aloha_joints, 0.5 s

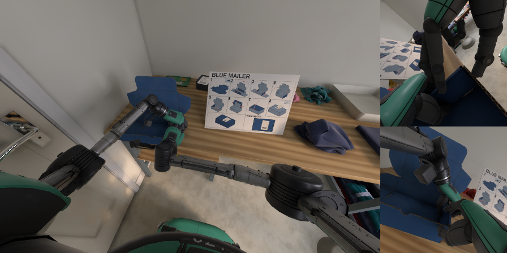R joints 55 0 -89 90 -7 -83 100, 444 190 854, 33 23 -92, 95 -8 32, 44, tips 18 46 121, 21 103 125, 3 107 125, -13 106 122, -21 38 54. L joints 41 31 -31 71 79 -76 -78, 544 178 807, 12 -6 -99, -5 100 -6, 5, tips 14 -37 123, 21 -56 125, 3 -56 124, -12 -58 120, -27 -62 108. Torso joints 277. Base. Head 12 42. Camera 120 17 1330, 66 15 -74, 21 -98 -2
[0.712, 0.537, -0.534, 1.246, 1.371, -1.324, -1.365, 0.05, 0.014, -0.037, 0.123, 0.021, -0.056, 0.125, 0.003, -0.056, 0.124, -0.012, -0.058, 0.120, -0.027, -0.062, 0.108, 0.954, -0.008, -1.550, 1.576, -0.126, -1.442, 1.751, 0.46, 0.018, 0.046, 0.121, 0.021, 0.103, 0.125, 0.003, 0.107, 0.125, -0.013, 0.106, 0.122, -0.021, 0.038, 0.054, 0.277, 0.000, 0.000, 0.000, 0.210, 0.741]

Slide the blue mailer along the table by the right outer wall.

[0.718, 0.534, -0.534, 1.238, 1.374, -1.327, -1.368, 0.00, 0.014, -0.044, 0.121, 0.021, -0.049, 0.122, 0.004, -0.051, 0.123, -0.013, -0.060, 0.121, -0.027, -0.063, 0.109, 0.933, -0.013, -1.561, 1.530, -0.138, -1.404, 1.764, 0.28, 0.017, 0.053, 0.119, 0.021, 0.106, 0.124, 0.006, 0.105, 0.126, -0.013, 0.106, 0.122, -0.021, 0.038, 0.055, 0.276, 0.000, 0.000, 0.000, 0.210, 0.741]
